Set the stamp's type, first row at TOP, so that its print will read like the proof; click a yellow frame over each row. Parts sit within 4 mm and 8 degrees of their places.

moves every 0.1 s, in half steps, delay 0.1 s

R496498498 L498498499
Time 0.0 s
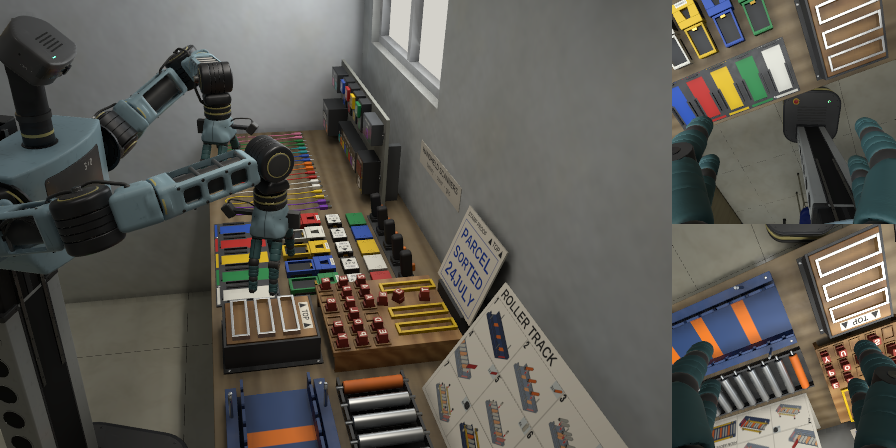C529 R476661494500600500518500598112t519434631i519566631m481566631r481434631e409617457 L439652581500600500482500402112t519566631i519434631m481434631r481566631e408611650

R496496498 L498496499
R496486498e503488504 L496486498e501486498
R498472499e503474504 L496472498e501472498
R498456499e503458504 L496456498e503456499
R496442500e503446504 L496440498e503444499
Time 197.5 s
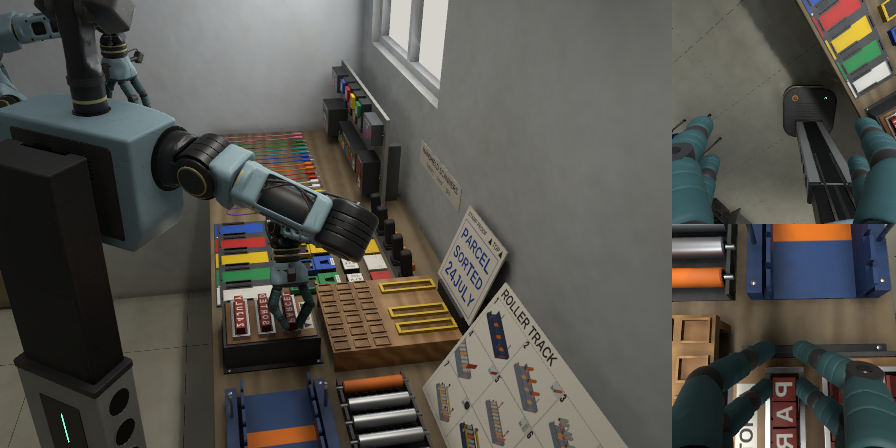C529 R483715523509589456402501482014t519485631i519515631m481516631r481484631e509636485 L375629616500600500591500458112t519566631i519434631m481434631r481566631e300588603

Rm500510498r500490499
Rm500511499r500489499
Rm500508501r500492501
hold
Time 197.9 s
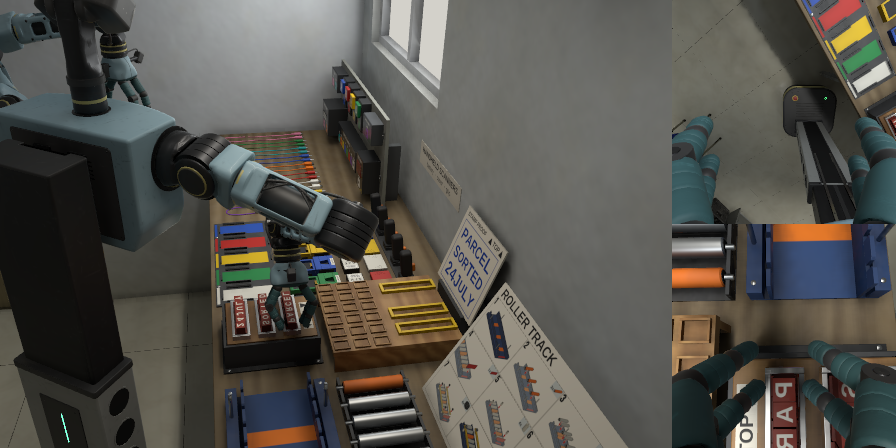C529 R483715523509589456402501482040t519471631i519528631m481525629r481474630e509636485 L375629616500600500591500458112t519566631i519434631m481434631r481566631e300588603

R498492499m500503501
R498470499
R499450497499500502500
R499454497
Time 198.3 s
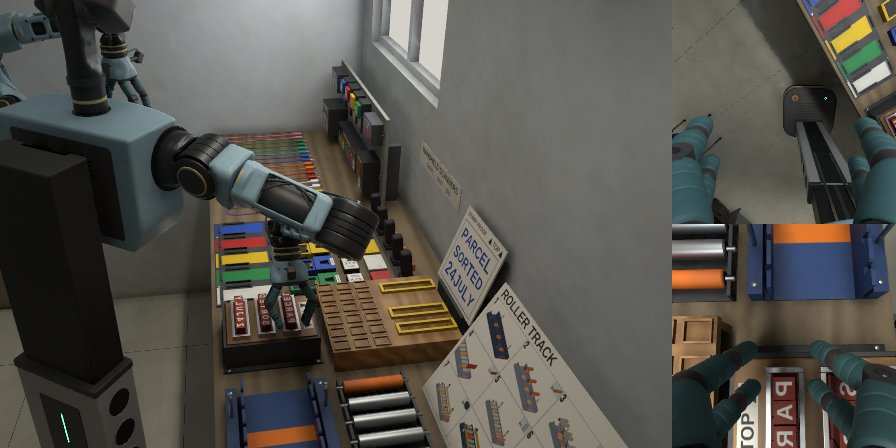C529 R483713523509589456402501482041t519471631i519529631m481529631r481471631e510635485 L375629616500600500591500458112t519566631i519434631m481434631r481566631e300588603

hold
hold
hold
hold
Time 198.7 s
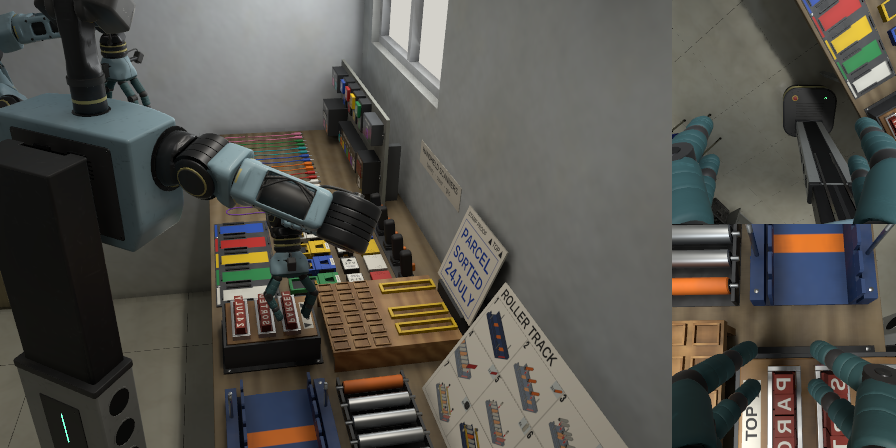C529 R483709522508589455402500482042t519471631i519529631m481529631r481471631e510632484 L375629616500600500591500458112t519566631i519434631m481434631r481566631e300588603

R498498499
R498494499 L499494497
R498480499e503476504 L499480497e502482501
R498462499e504458502 L499462497e502462501
R499442497e502440501 L498442499e502446501
R499432497e501434498 L498432499e502438501
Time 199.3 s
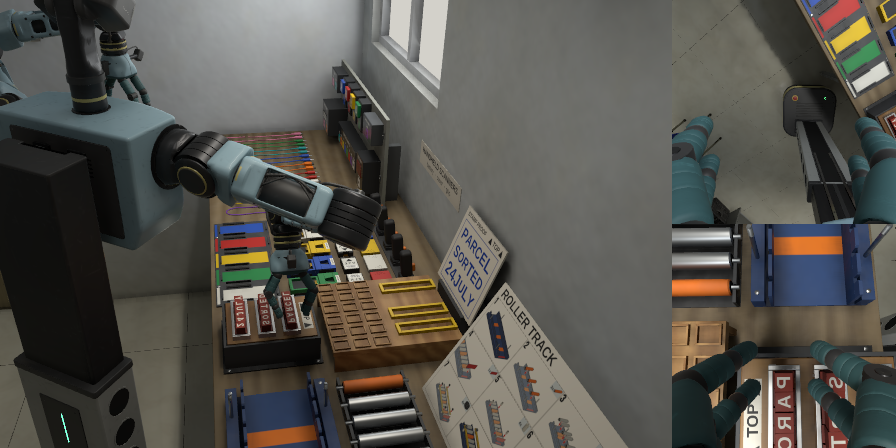C529 R483706523508589455402500482042t519471631i519529631m481529631r481471631e511629484 L375626616500600500591500458112t519566631i519434631m481434631r481566631e301586603

R499428497e501432498 L499428497e502436501
R498434499e500436500 L499434497e502436501
R498446499e499442502 L499446497e500438500
R498464499 L498464499e498454499
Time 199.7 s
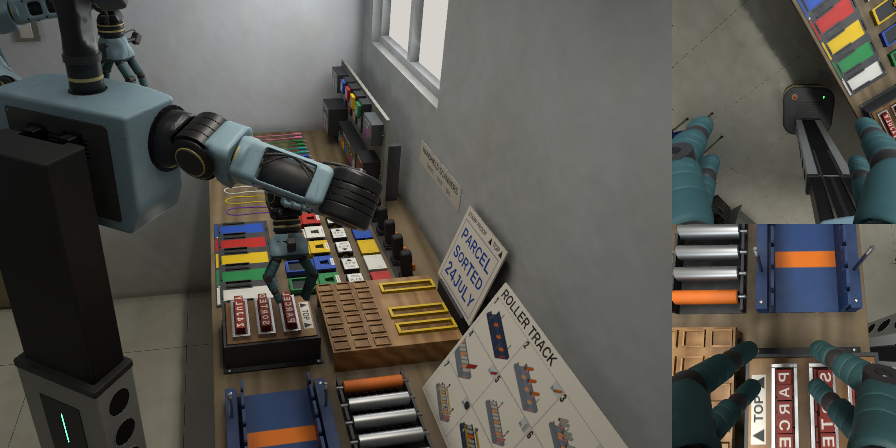C529 R483696522508589455402500482042t519471631i519529631m481529631r481471631e511619484 L375616616500600500591500458112t519566631i519434631m481434631r481566631e301576603

Le498472499
hold
hold
L497498496
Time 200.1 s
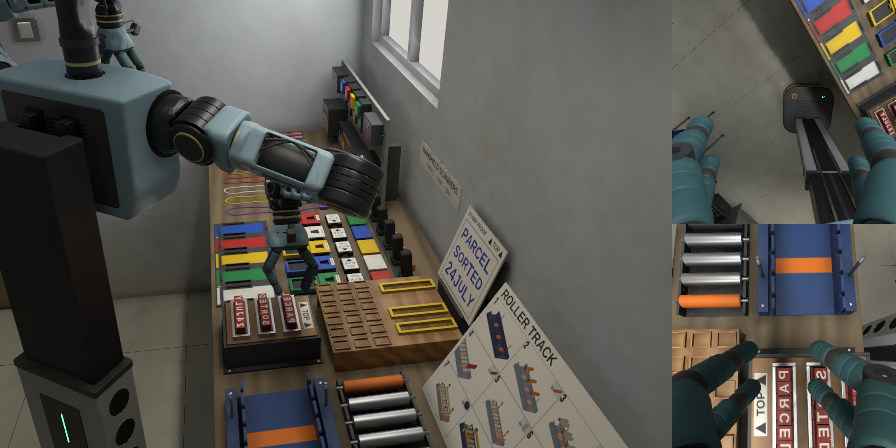C529 R482692523508589455402500482042t519471631i519529631m481529631r481471631e511614485 L375612616500600500591500458112t519566631i519434631m481434631r481566631e300570603

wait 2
R516504503502502501500
R538512509504508500500
R567526521509528500500
R593536529515548501500
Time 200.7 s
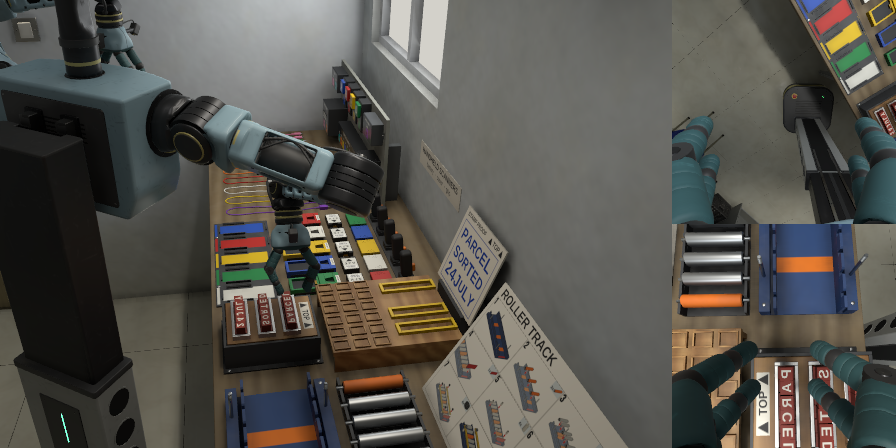C529 R484692523508589456401500483042t519471631i519529631m481529631r481471631e511613484 L375612616500600500591500458112t519566631i519434631m481434631r481566631e300570603

R610542535521570499500
R617544539526582497500
R620544540528590493500
R620546540529592490500
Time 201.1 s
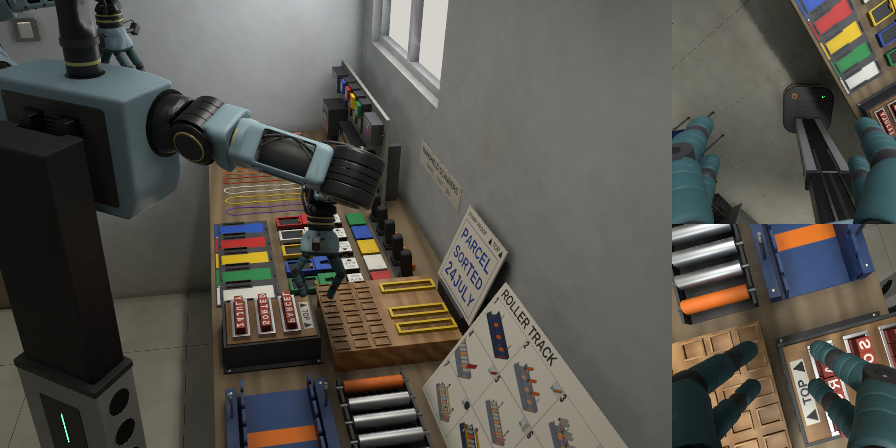C529 R499699528495593463401500513042t519471631i519529631m481529631r481471631e511609483 L375612616500600500591500458112t519566631i519434631m481434631r481566631e300570603

R621544543528594484500
R623544544527594482500
R623544544524594478500
R624544542520594476500
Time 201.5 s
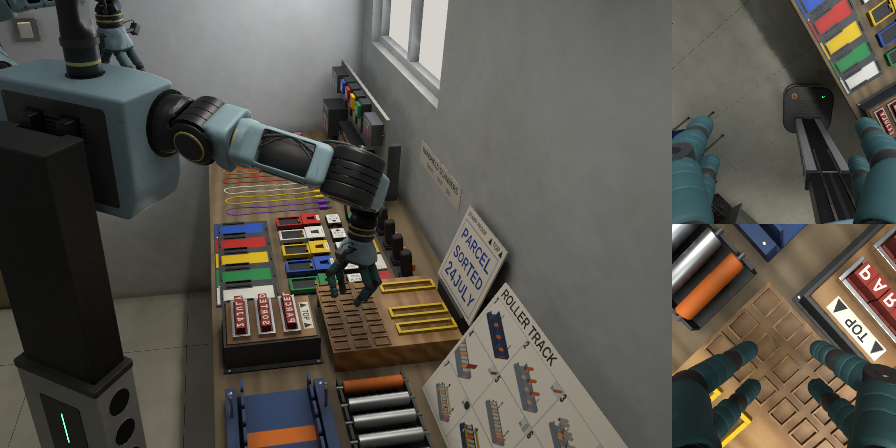C529 R517706535486597481418500558042t519471631i519529631m481529631r481471631e511610484 L375612616500600500591500458112t519566631i519434631m481434631r481566631e300570603

R625544540517594475500
R625542540515590474500
R616540536511576477500
R602534532507558481500
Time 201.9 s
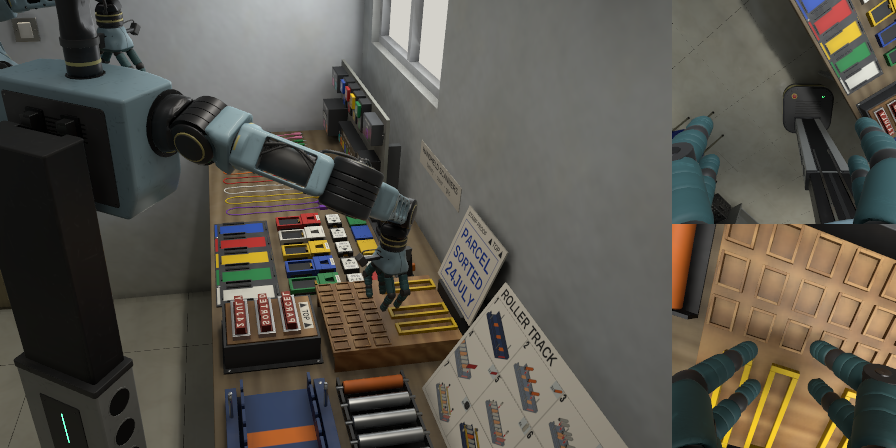C529 R536713542492600495455500590042t519471631i519529631m481529631r481471631e511617487 L375612616500600500591500458112t519566631i519434631m481434631r481566631e300570603

R580528523504538487500
R556520518
R532512511
hold
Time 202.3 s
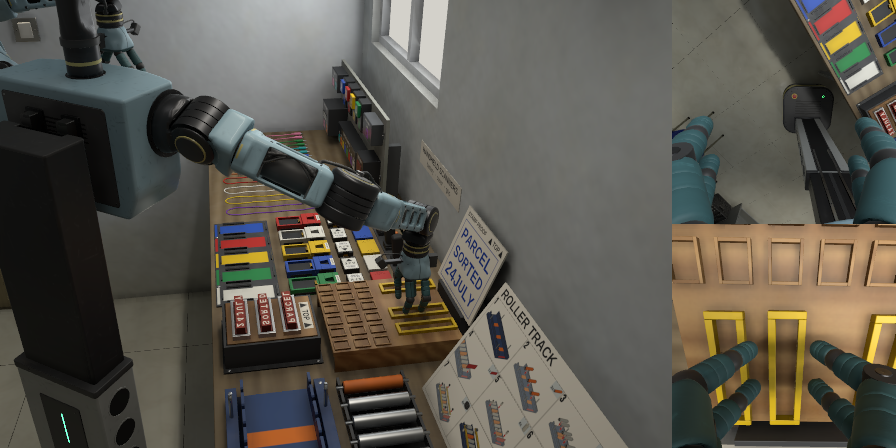C529 R551717547499600500480500598042t519471631i519529631m481529631r481471631e509626494 L375612616500600500591500458112t519566631i519434631m481434631r481566631e300570603

hold
hold
hold
hold
hold
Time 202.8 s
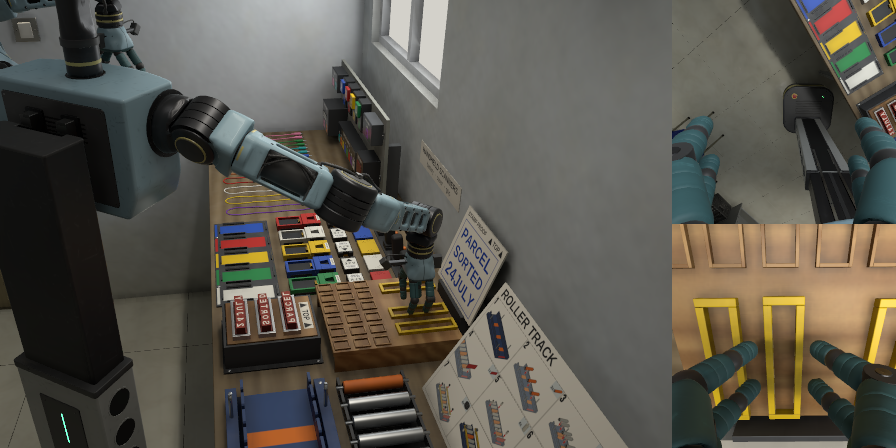C529 R553718548500600500481500598042t519471631i519529631m481529631r481471631e509627496 L375612616500600500591500458112t519566631i519434631m481434631r481566631e300570603

hold
hold
R496496498
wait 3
R498500499
R498504499500502500500
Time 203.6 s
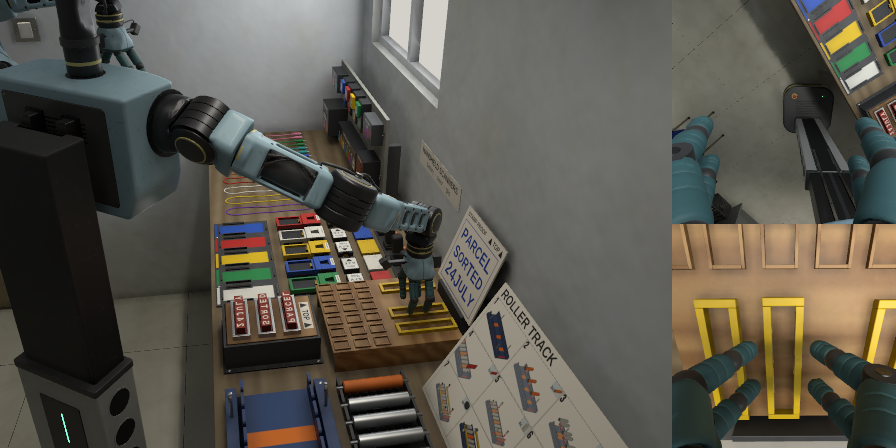C529 R553718548500600500481500598042t519471631i519529631m481529631r481471631e509627496 L375612616500600500591500458112t519566631i519434631m481434631r481566631e300570603

R499508497
R501512498
R501514498
R500514500
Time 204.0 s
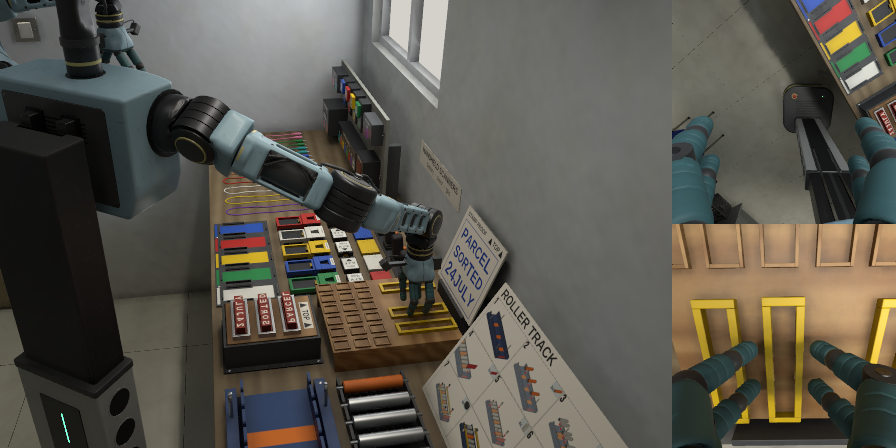C529 R553720548500600500482500598042t519471631i519529631m481529631r481471631e509628497 L375612616500600500591500458112t519566631i519434631m481434631r481566631e300570603

R498514499
R498514499
R498514499
R498514499
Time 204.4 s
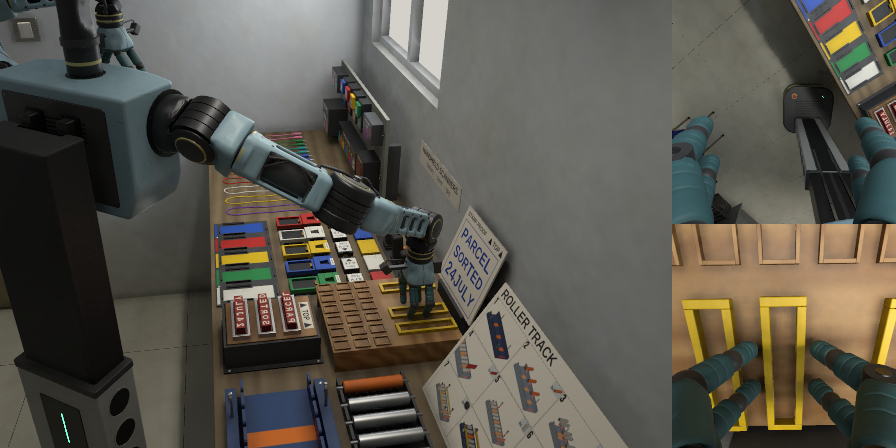C529 R554722548500600500482500598042t519471631i519529631m481529631r481471631e508629498 L375612616500600500591500458112t519566631i519434631m481434631r481566631e300570603

R499514497
hold
hold
R496506498
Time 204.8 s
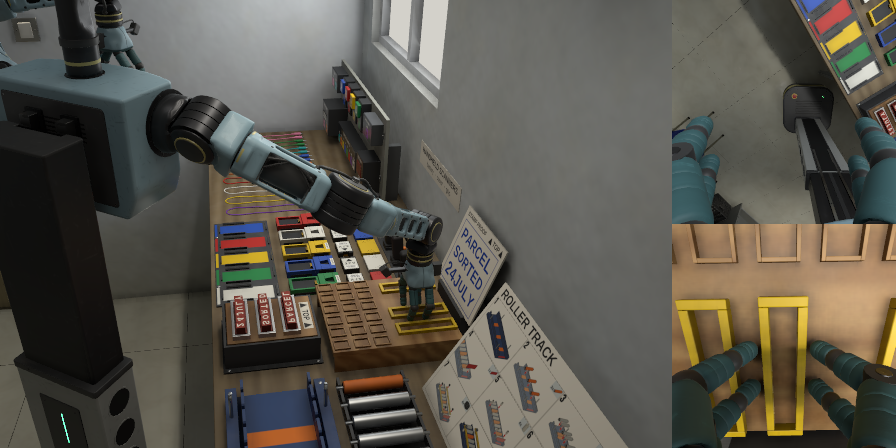C529 R554723548500600500482500598042t519471631i519529631m481529631r481471631e507630500 L375612616500600500591500458112t519566631i519434631m481434631r481566631e300570603

hold
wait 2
Rt500503500i500497500m500497500r500503500
Rt500505500i500495500m500496500r500504500
hold
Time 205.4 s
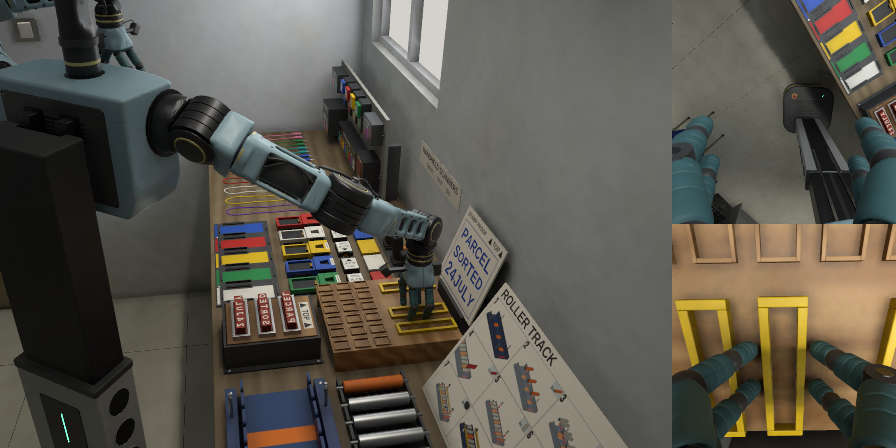C529 R554723548500600500482500598042t518471631i519529631m481529631r481471631e507630500 L375612616500600500591500458112t519566631i519434631m481434631r481566631e300570603

Rt500503500m500496500r500504500
Rt500517495i500473491m500474491r500527491
Rt500528488i500459479m500460479r500541479
Rm500461479
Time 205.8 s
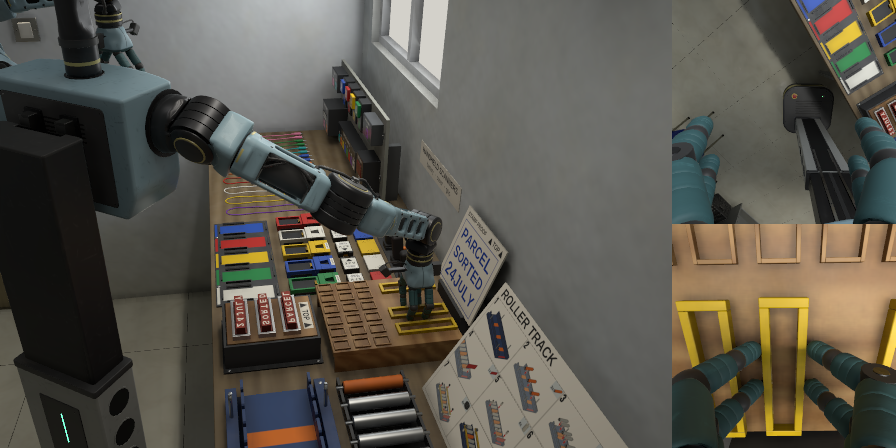C529 R553723548500600500482500598033t518475631i519524631m481524630r481475631e507631500 L375612616500600500591500458112t519566631i519434631m481434631r481566631e300570603

R499490497t500522491i500467484m500467484r500534484
R499472497t500518493i500471487m500471487r500530487
R495444497t500517495i500473489m500473489r500527489
R487422496t500516495i500475490m500474490r500526490
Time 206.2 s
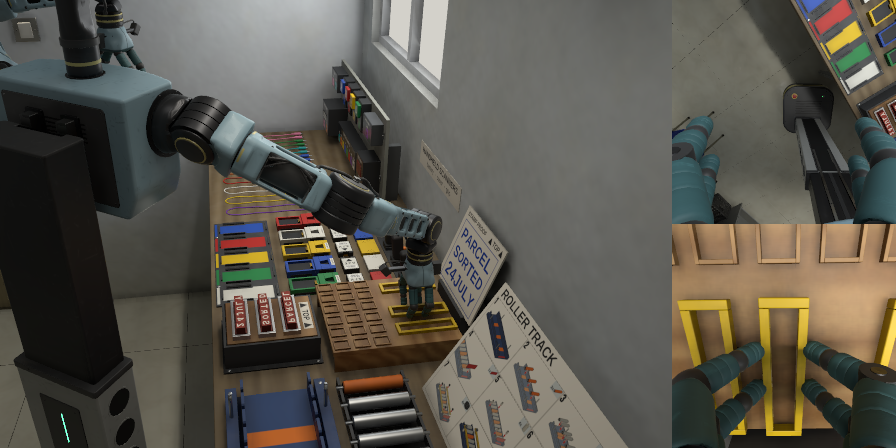C529 R554722548500600500482500598030t518477630i519523630m481523630r481476630e508630499 L375612616500600500591500458112t519566631i519434631m481434631r481566631e300570603

R460424492500496500500t500515495m500475490r500525490
R426440487500490500500i500477491m500476491r500524491
R393462482500474500500t500514495m500477491
R366480478500456500500t500514496i500478492
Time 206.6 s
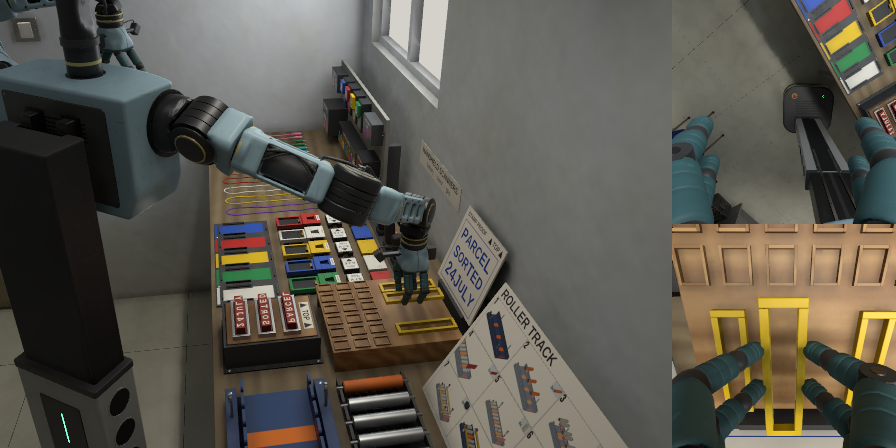C529 R548712547501600500479500598031t518476630i519523630m481523630r481476630e510621491 L375611616500600500591500458112t519566631i519434631m481434631r481566631e300570603

R350492474499438502500
R342498473499426502500
R340498473500418504500
R338498473500416504500
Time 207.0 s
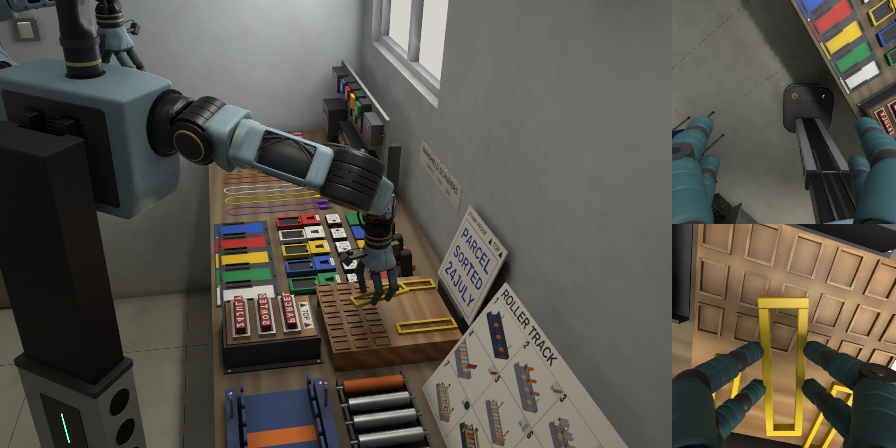C529 R527710543502600500451501587031t518476630i519523630m481523630r481476630e511611483 L375612616500600500591500458112t519566631i519434631m481434631r481566631e300570603

R340498473501414503500
R340498472499414502500
R340498472499414502500
R342498473499414502500
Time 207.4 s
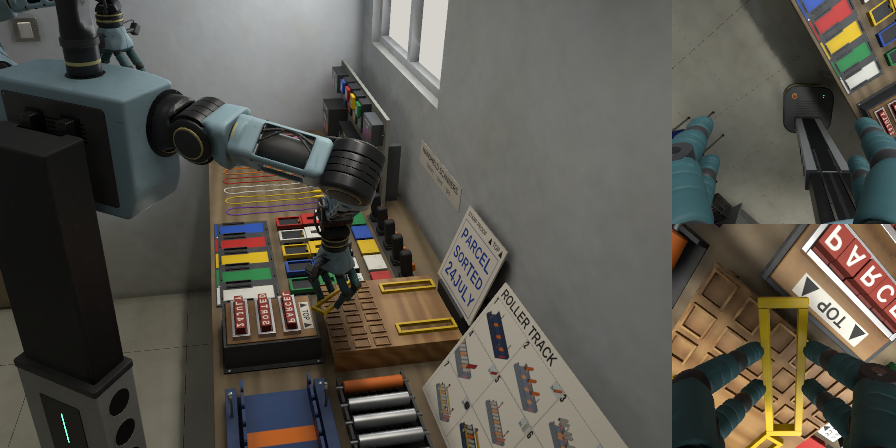C529 R503710539501600500418501557031t518476630i519523630m481523630r481476630e511606481 L375612616500600500591500458112t519566631i519434631m481434631r481566631e300570603

R341500474501414503500
R343498475501414503500
R344498473501418503500
R348498475500426500500
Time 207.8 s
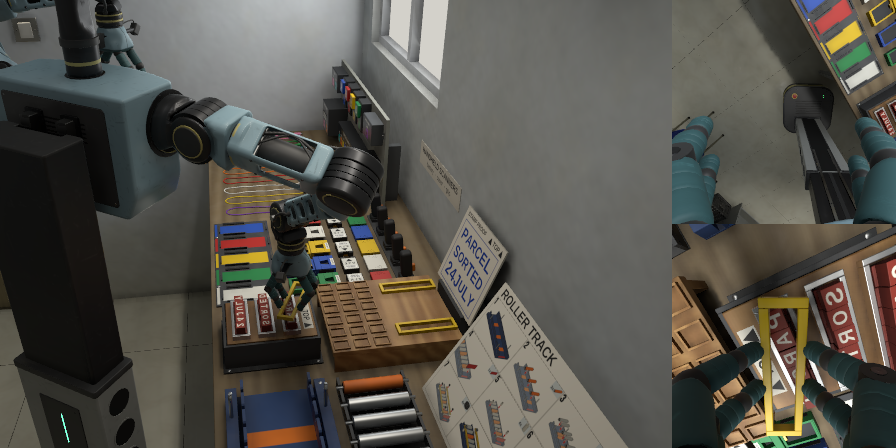C529 R479710535500600500401500515031t518476630i519523630m481523630r481476630e510611481 L375612616500600500591500458112t519566631i519434631m481434631r481566631e300570603

R360500477500442500500
R378500481500462500500
R408506484501478503500
R435512488
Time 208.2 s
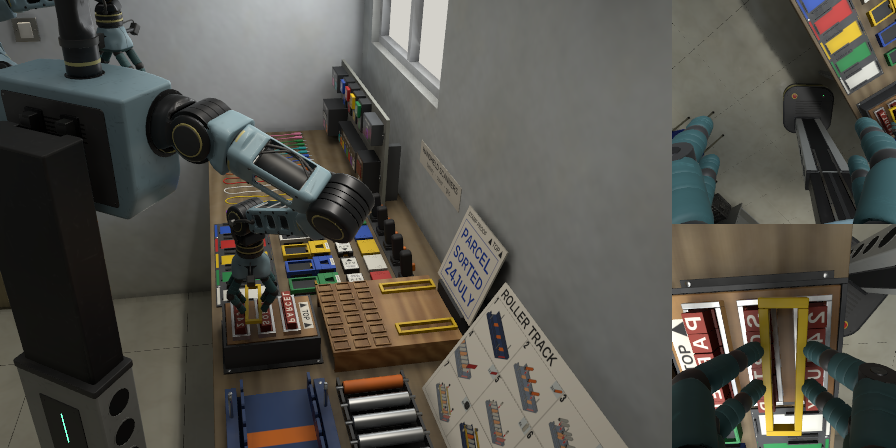C529 R458710532500600500401500485031t518476630i519523630m481523630r481476630e507623481 L375612616500600500591500458112t519566631i519434631m481434631r481566631e300570603

R461514492
hold
R493504497500500500500
hold
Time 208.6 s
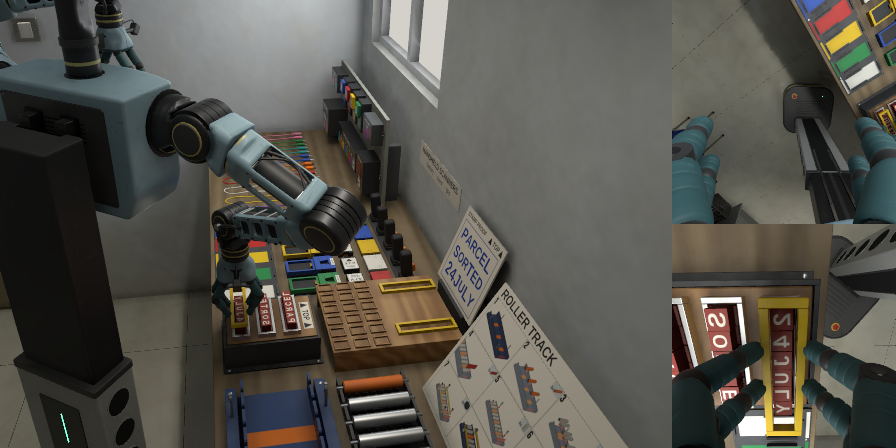C529 R452712531499600501402499482031t518476630i519523630m481523630r481476630e504630481 L375612616500600500591500458112t519566631i519434631m481434631r481566631e300570603

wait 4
R501500498
hold
hold
hold
R501500498
R504502500497498512500
R509504500491498527500
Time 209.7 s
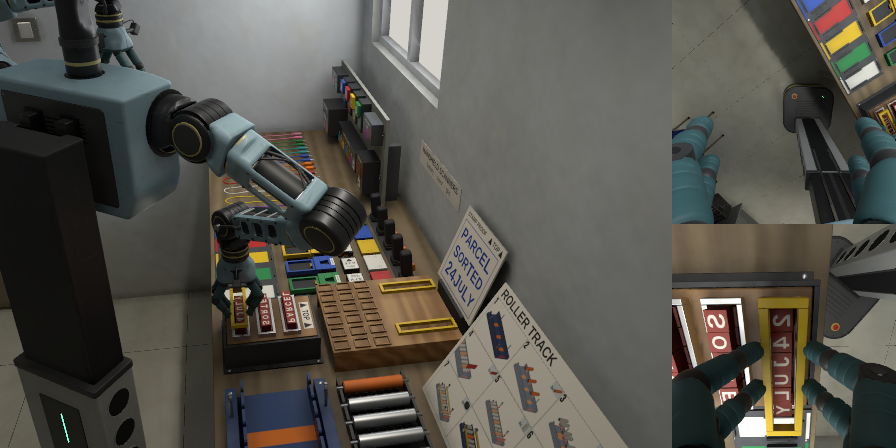C529 R452712531499600500402499482031t518476630i519523630m481523630r481476630e503630481 L375612616500600500591500458112t519566631i519434631m481434631r481566631e300570603

R513506502491498538500
R514508502492500540500
R512510503494500535500
R505508503
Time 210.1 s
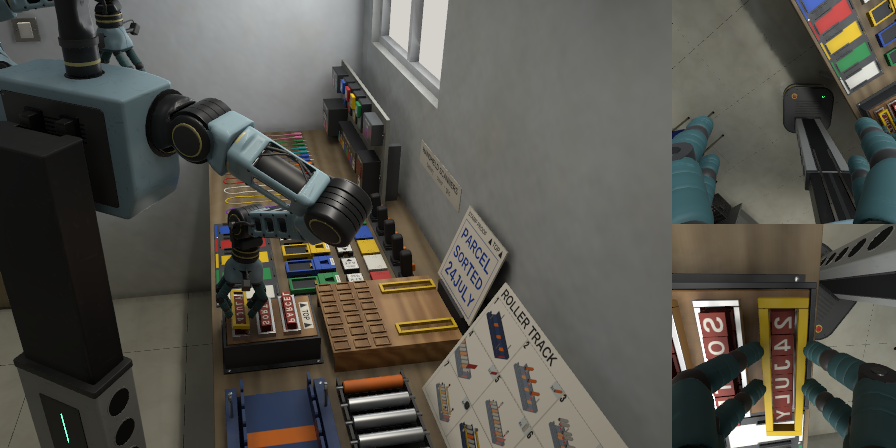C529 R453713531484599496403484481031t518476630i519523630m481523630r481476630e506625482 L375612616500600500591500458112t519566631i519434631m481434631r481566631e300570603

R500506500
R496504498
R492504498502500496500
R490508497503500484500
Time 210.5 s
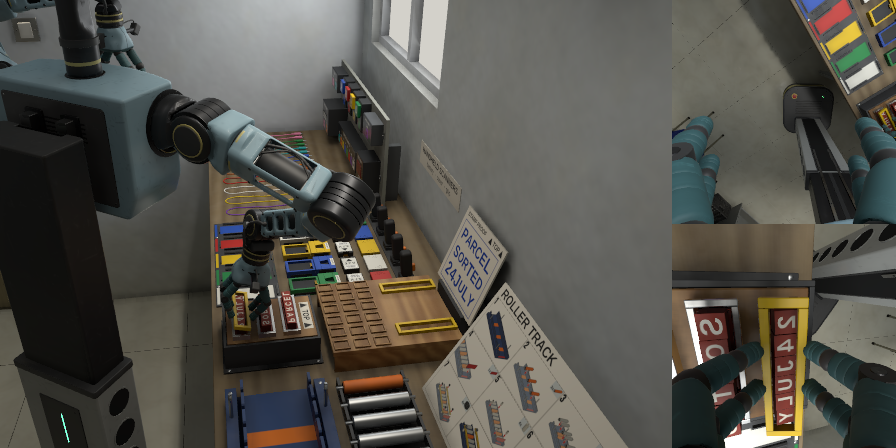C529 R454714531475597494405474482031t518476630i519523630m481523630r481476630e507623482 L375612616500600500591500458112t519566631i519434631m481434631r481566631e300570603

R490510497506500474500
R493512497508500466500
R495514497507502468500
R496514498505502476500
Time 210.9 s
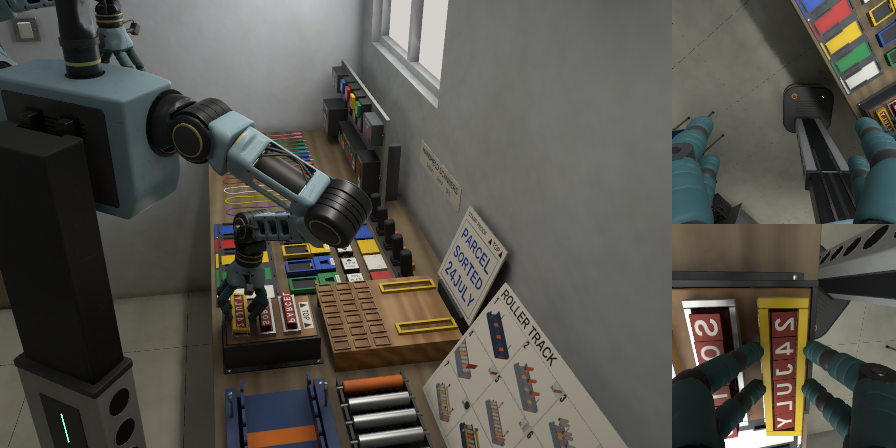C529 R453716531485599496403484481031t518476630i519523630m481523630r481476630e505627482 L375612616500600500591500458112t519566631i519434631m481434631r481566631e300570603

R496514498
R498514499
hold
R501500498t500513496r500523492
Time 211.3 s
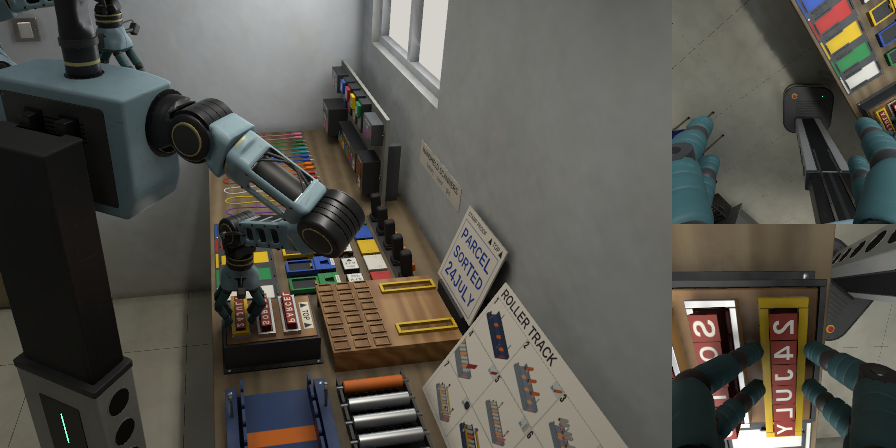C529 R452718531495600499402495482031t518477630i519524630m481523630r481476630e503631482 L375612616500600500591500458112t519566631i519434631m481434631r481566631e300570603

R500498500
hold
hold
hold
hold
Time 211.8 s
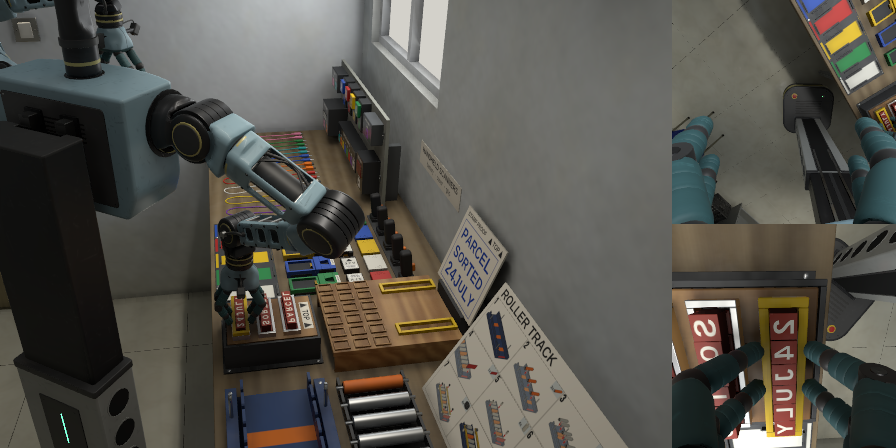C529 R453718531495600499402495482031t518477630i519524630m481523630r481477630e503631482 L375612616500600500591500458112t519566631i519434631m481434631r481566631e300570603

hold
R500504500
R500508500
R498512499
R498516499i500477491m500475490
R498520499
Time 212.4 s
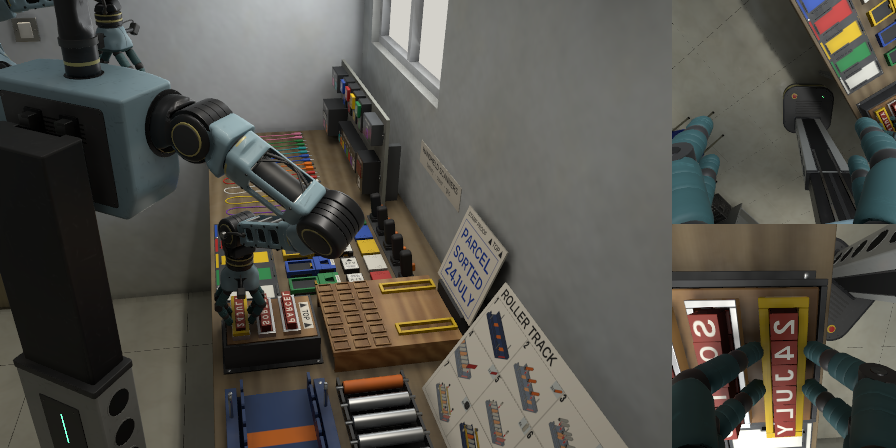C529 R453718531496600499402495482031t518477630i519524630m481523630r481477630e503631482 L375611616500600500591500458112t519566631i519434631m481434631r481566631e300570603

R500522500
R500524500t500514495m500476491
R500528500
Rt500515496i500475491m500475491r500525491
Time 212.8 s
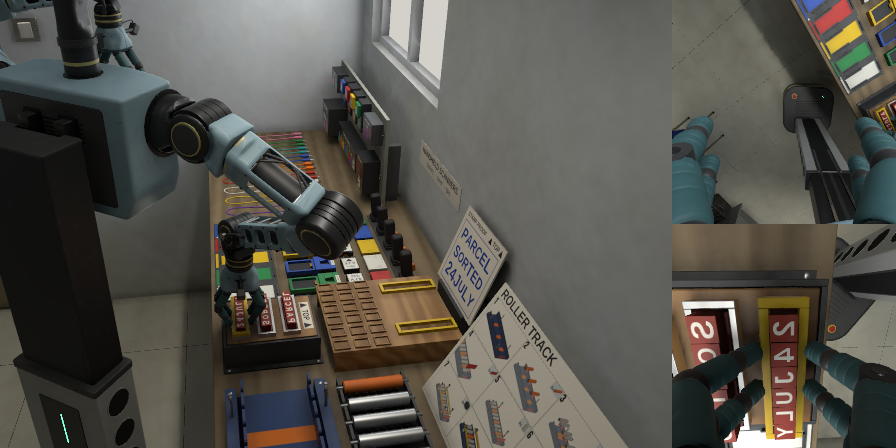C529 R452719531496600499402496482030t519477629i519524630m481523630r481477630e503631482 L374611615500600500591500458112t519566631i519434631m481434631r481566631e300570603

R502500501500500500500t500517495i500472488m500472488r500528489
Rt500520494i500468486m500468486r500532486
R502502501499500502500
Rt500520493
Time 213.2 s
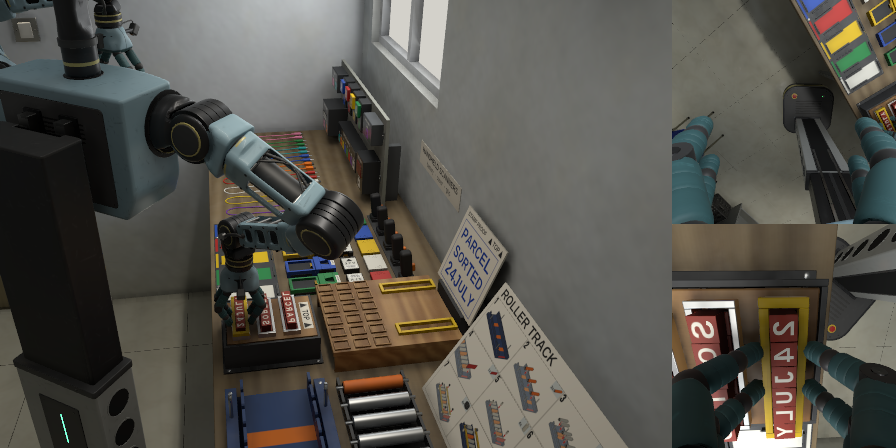C529 R453718531496600499402496482030t519477629i519524630m481523630r481477630e503631482 L374612616500600500591500458112t519566631i519434631m481434631r481566631e300570603

Rm500468485
hold
R500504500t500519494i500469486m500469486r500530487
Rt500515496i500475490m500475490r500524491
hold
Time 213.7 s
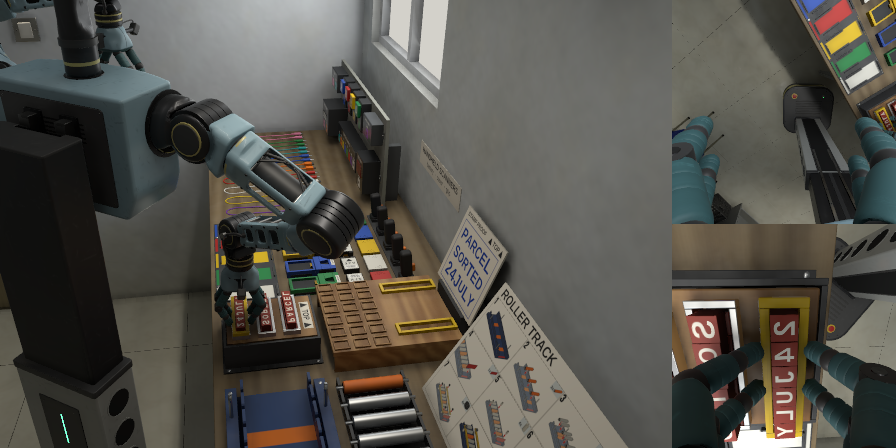C529 R453718531495600499402495481030t519477629i519524630m481523630r481477630e503631482 L374612616500600500591500458112t519566631i519434631m481434631r481566631e300570603

R499502497
R499498497i500474490m500474490r500525491
R499496497
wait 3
Rt500510498i500483495m500483495r500516495
Rt500502499i500496499m500496499r500504499
Rt500499500i500502500m500502500r500498500
Rt500497500i500503500m500503500r500497500
hold
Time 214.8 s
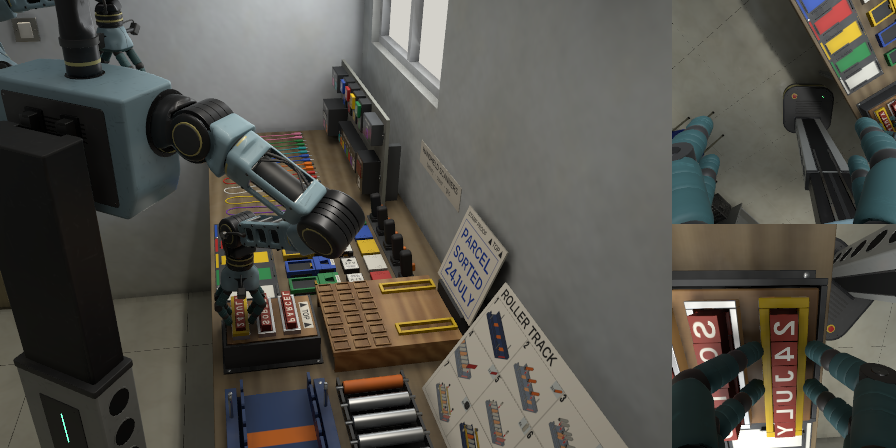C529 R453718531495600499402495481034t519475630i519526631m481526631r481475630e503631482 L375612616500600500591500458112t519566631i519434631m481434631r481566631e300570603

hold
R498494499499500497500
R498480499501500494500t500499500i500501500m500501500r500499500
R504466500501500489500t500498500m500502500r500498500
R521458499t500498501i500501500
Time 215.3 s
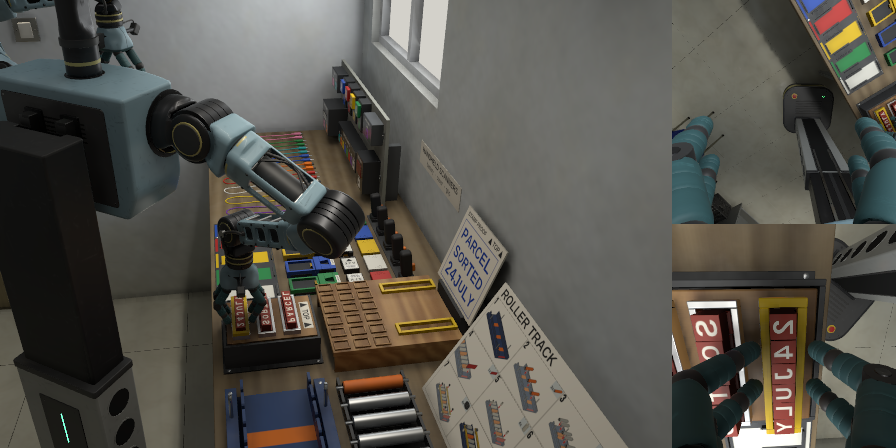C529 R452716531496600499402496481038t519473630i519528631m481527631r481473630e503631482 L375612616500600500591500458112t519566631i519434631m481434631r481566631e300570603

R545460499501504494500t500498501
R580472499501516498500r500499501 L499500497
R614484499501530498500i500501500
R640492501500550500500
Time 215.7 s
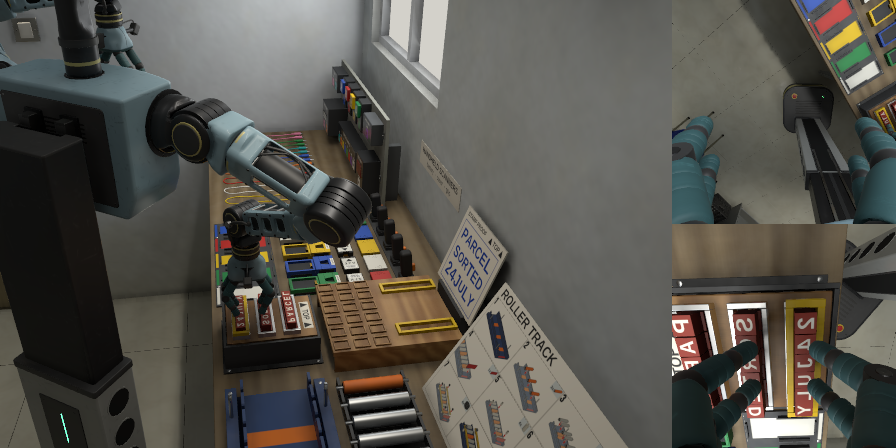C529 R460711531499600499401499485041t519471631i519528631m481529631r481471631e506625481 L375612616500600500591500458112t519566631i519434631m481434631r481566631e300570603

R650496502501566498500
R655498502501578498500
R655498502501582498500
R657498502501584498500
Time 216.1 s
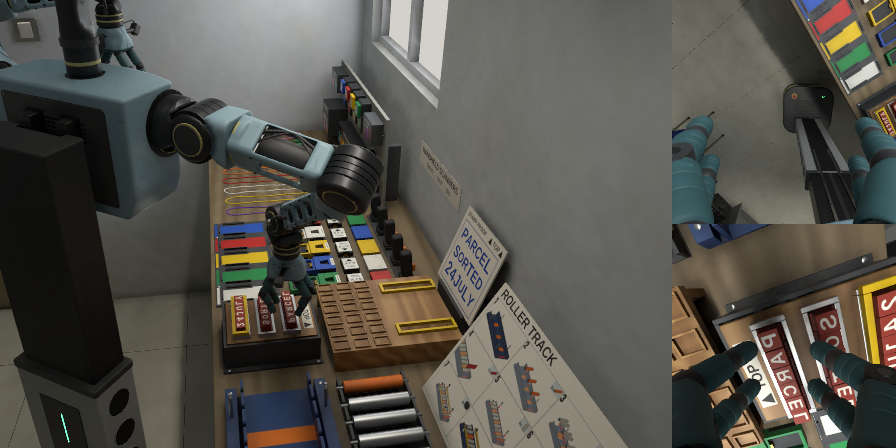C529 R482711532499600499402500518041t519471631i519529631m481529631r481471631e510609480 L375612616500600500591500458112t519566631i519434631m481434631r481566631e300570603

R657496502501584498500
R657496502501584498500
R657496502501584498500
R655498502501584498500
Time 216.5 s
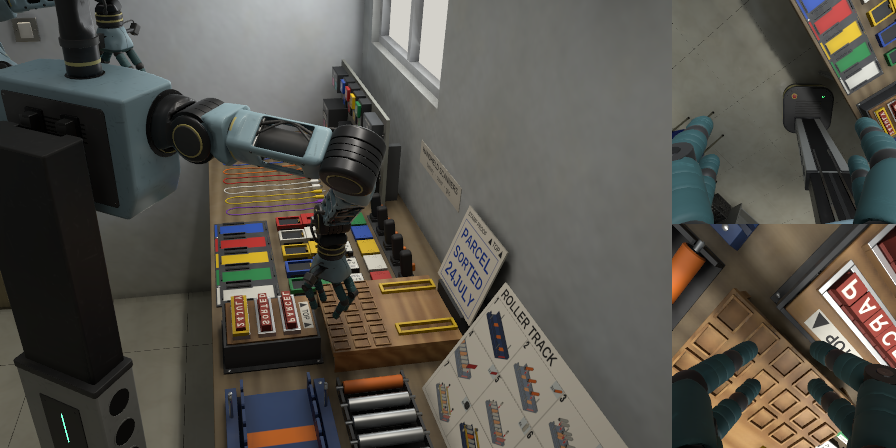C529 R506711532499600499419500559041t519471631i519529631m481529631r481471631e511601480 L375612616500600500591500458112t519566631i519434631m481434631r481566631e300570603

R655498502501584498500
R653498501501584498500
R653498501501580498500
R650500502501570498500
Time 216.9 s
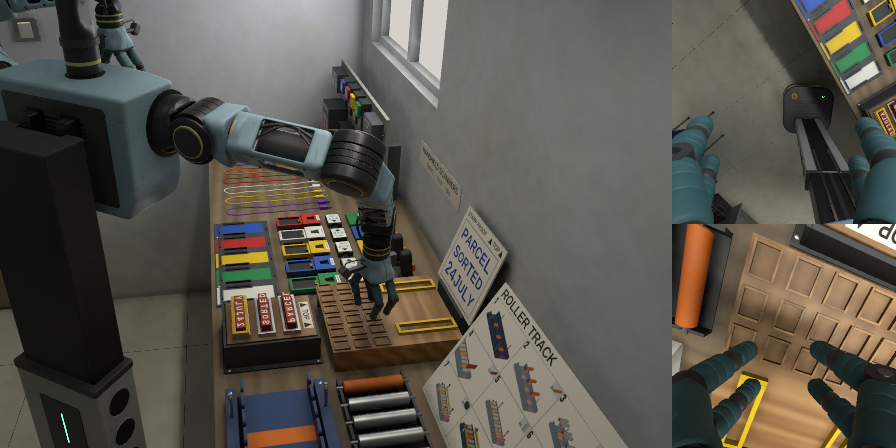C529 R530711533499600500452500588041t519471631i519529631m481529631r481471631e511602480 L375612616500600500591500458112t519566631i519434631m481434631r481566631e300570603

R640508501501556498500
R614524499501536498500
R585540499
R550548498
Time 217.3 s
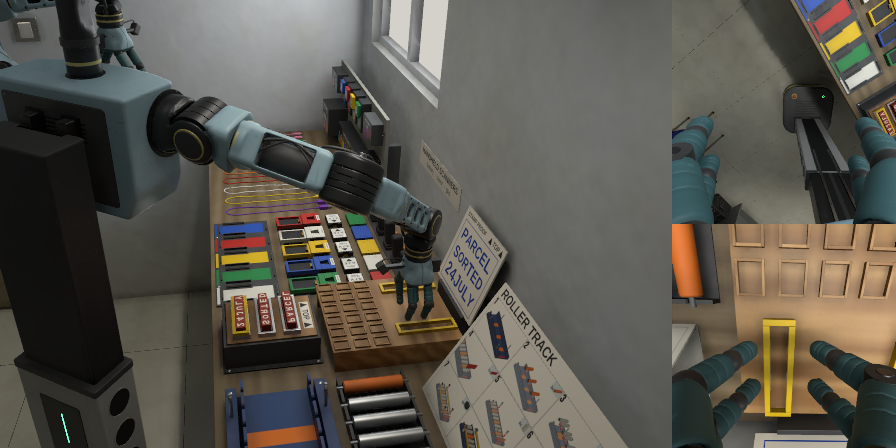C529 R551712533499600501479499598041t519471631i519529631m481529631r481471631e511612484 L375612616500600500591500458112t519566631i519434631m481434631r481566631e300570603

R525542499
R507528499498500499500
hold
hold
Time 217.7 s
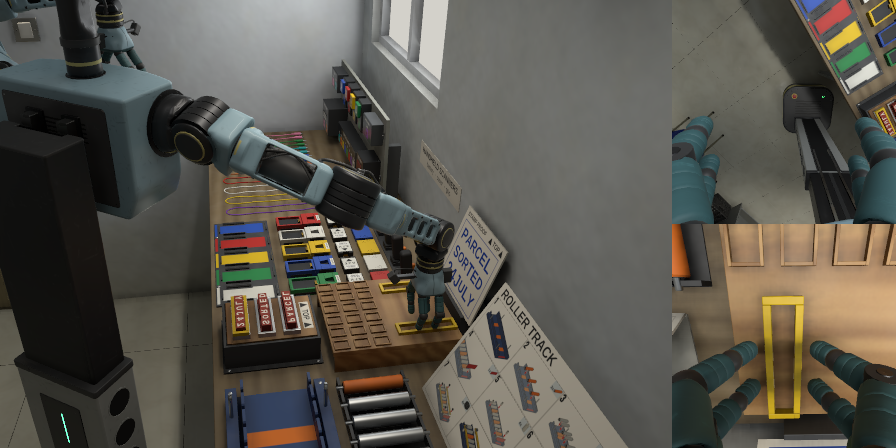C529 R557718533499600500481499598041t519471631i519529631m481529631r481471631e509622488 L375612616500600500591500458112t519566631i519434631m481434631r481566631e300570603

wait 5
R496498500
hold
hold
R496498498
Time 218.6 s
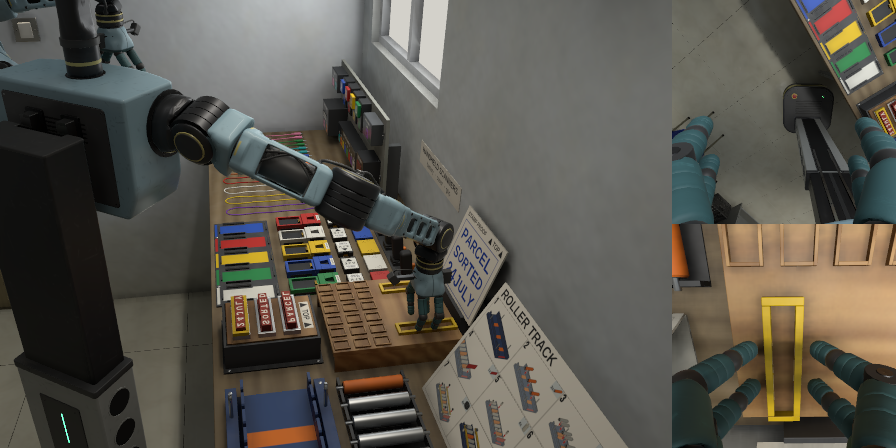C529 R556719533499600500481500598041t519471631i519529631m481529631r481471631e509622489 L375612616500600500591500458112t519566631i519434631m481434631r481566631e300570603

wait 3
R498502499
R501508498
R501512498
R501514498
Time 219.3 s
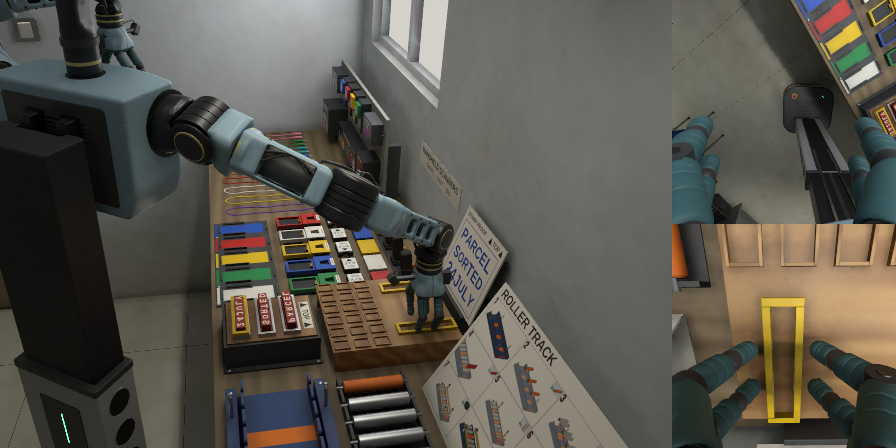C529 R556720533499600500481500598041t519471631i519529631m481529631r481471631e509623489 L375612616500600500591500458112t519566631i519434631m481434631r481566631e300570603

R499514497
R498514499
R498514499
R498514499
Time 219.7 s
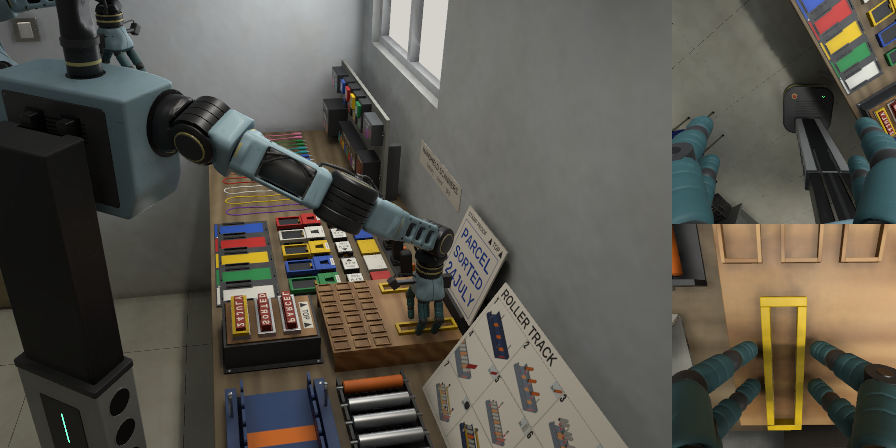C529 R557722533499600500481500598041t519471631i519529631m481529631r481471631e509625490 L375612616500600500591500458112t519566631i519434631m481434631r481566631e300570603

R496514498
R496510498
hold
hold
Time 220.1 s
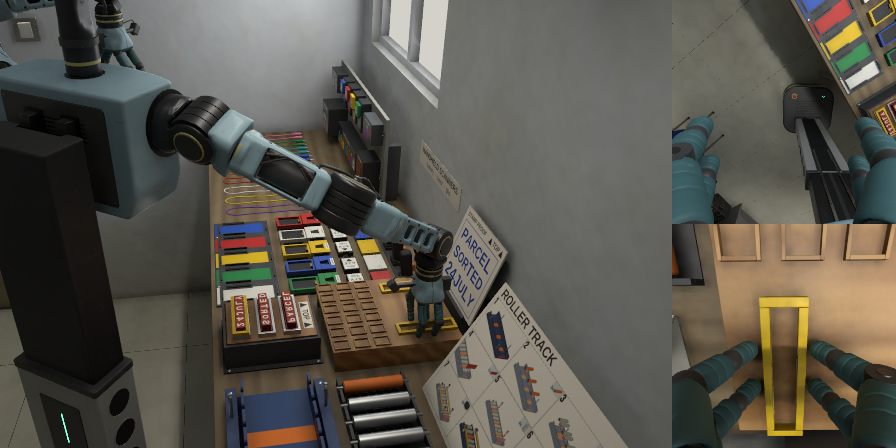C529 R557723533500600500481500598041t519471631i519529631m481529631r481471631e508626491 L375612616500600500591500458112t519566631i519434631m481434631r481566631e300570603

hold
Rt500505500i500496500m500496500r500505500
hold
hold
Rt500506499i500491498m500490498r500511498
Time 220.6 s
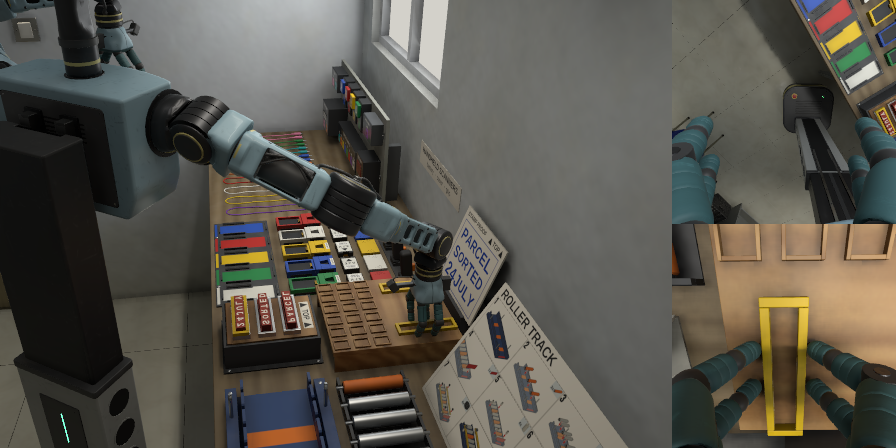C529 R557723533500600500481500598036t519474631i519526631m481527631r481472631e508626491 L375612616500600500591500458112t519566631i519434631m481434631r481566631e300570603

Rt500517494i500474491m500474491r500527491
Rt500526489i500462482m500463482r500538482
R497502501t500523491i500467485m500468486r500533485
R498486499t500520493i500471487m500472488r500529488
R498466499t500518494i500473489m500475490r500526490
